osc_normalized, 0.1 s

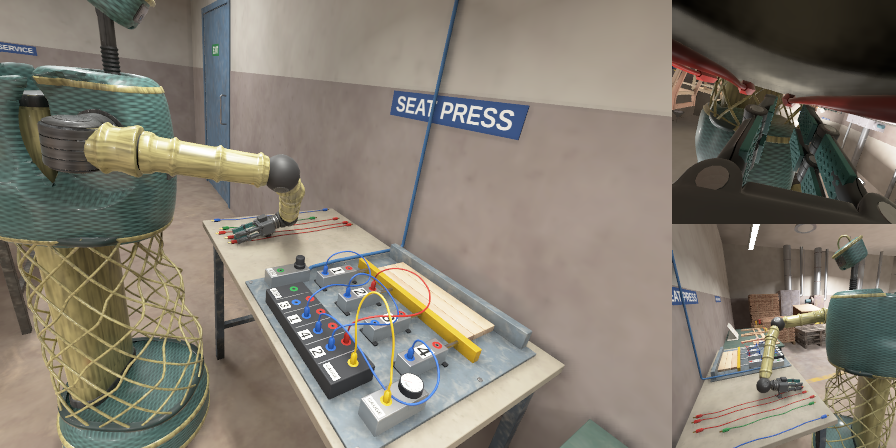R 372 197 35, -81 -52 -25, 54 -84 0, 28. Base. Camera 688 -1067 649, 6 92 -38, 99 -1 12

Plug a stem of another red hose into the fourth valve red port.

[-0.013, -0.005, -0.015, 0.000, 0.000, 0.000, 0.51, 0.000, 0.000, 0.000]
